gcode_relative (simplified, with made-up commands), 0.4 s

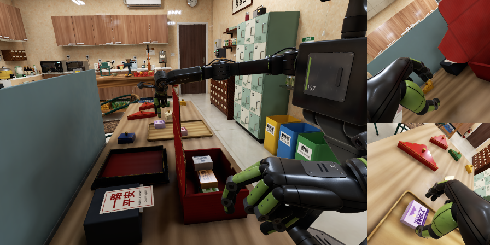R 600 -539 882, 0 1 -100, 1 -100 -1, 65, tips 15 7 125, 24 87 125, 6 87 126, -10 40 66, -21 39 60. L 553 346 958, 46 -26 -85, -75 39 -53, 46, tips 15 -16 124, 24 -77 125, 7 -78 125, -10 -40 66, -21 -39 60. Base. Camera 698 572 1187, -20 -93 -31, -98 22 -3

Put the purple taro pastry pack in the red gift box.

T1 G91 G1 X0.6 Y-0.7 Z-3.1 A0.0 B0.1 C-0.5 S65.4
T2 G91 G1 X0.0 Y0.0 Z0.0 A0.0 B0.0 C0.0 S45.7
